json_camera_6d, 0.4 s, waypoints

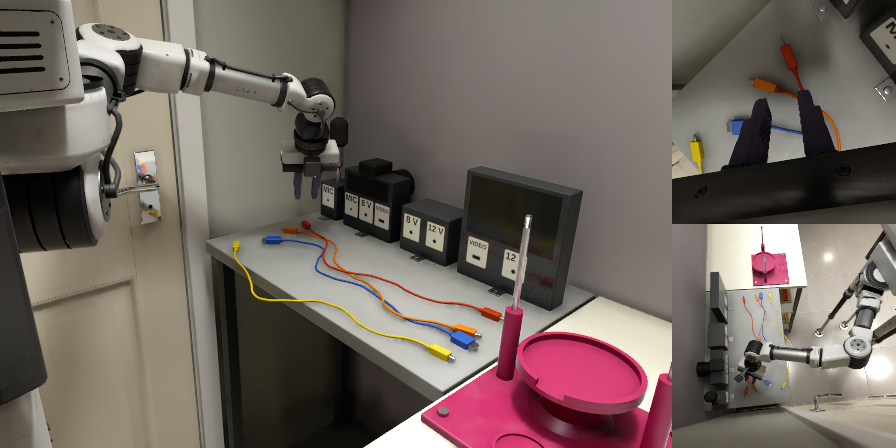R -64 -68 1148, -11 72 68, 98 -4 20, 25. Base. Camera 443, 2 -94 -35
{"arm": {"position": [-0.064, -0.068, 1.148], "rotation": [-0.177, -0.689, 0.702, 0.978, -0.043, 0.205], "gripper": 0.025}, "base": [0.000, 0.000, 0.000]}

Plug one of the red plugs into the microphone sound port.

{"arm": {"position": [-0.058, -0.061, 1.168], "rotation": [-0.343, -0.698, 0.629, 0.922, -0.122, 0.368], "gripper": 0.025}, "base": [0.000, 0.000, 0.000]}
